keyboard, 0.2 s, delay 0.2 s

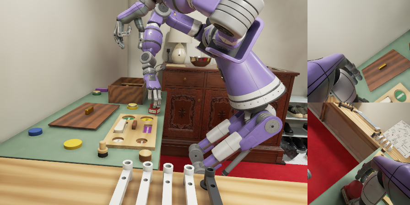R 13 265 937, 0 100 0, 23 0 -97, 49, tips 15 14 125, 24 78 125, 7 79 125, -10 41 66. L -87 0 750, 0 100 0, 99 0 -12, 45, tips 15 -9 125, 21 -71 127, 4 -67 126, -10 -40 66. Base. Camera 1072, 1 27 96, 100 -4 0

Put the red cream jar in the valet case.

R> x15 thumb 0 1 0 index -1 -3 0 middle 0 -4 0 L> x1
